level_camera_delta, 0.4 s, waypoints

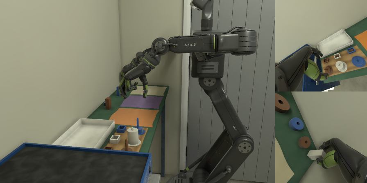R -96 468 2020, -5 91 41, -99 0 -13, 20, tips 15 29 124, 24 64 125, 6 64 125, -10 43 56, -22 42 51. L -19 295 970, -1 100 0, 100 1 -2, 64, tips 15 -7 125, 24 -86 125, 6 -86 125, -10 -40 66, -22 -39 60. Base. Camera 532, -1 28 96, 100 2 0

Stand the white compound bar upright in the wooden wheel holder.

R500494499500500500485t502517495i499491497m499492496r500499500l500500500 L500500500t500500500i500500500m500500500r500500500l500500500 B500500500
